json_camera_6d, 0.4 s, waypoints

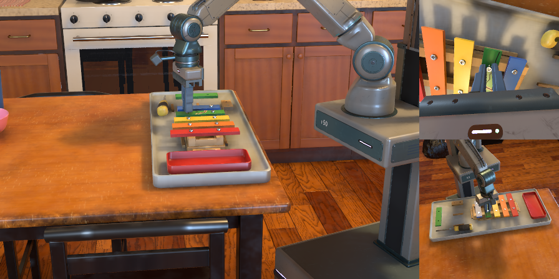R -62 -92 1755, 0 93 36, -38 -33 86, 10. Camera 630, -1 -93 -36
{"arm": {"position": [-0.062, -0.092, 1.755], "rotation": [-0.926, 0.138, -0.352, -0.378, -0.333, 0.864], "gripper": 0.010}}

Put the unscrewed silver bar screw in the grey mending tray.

{"arm": {"position": [-0.062, -0.108, 1.750], "rotation": [-0.934, 0.131, -0.333, -0.358, -0.336, 0.871], "gripper": 0.000}}
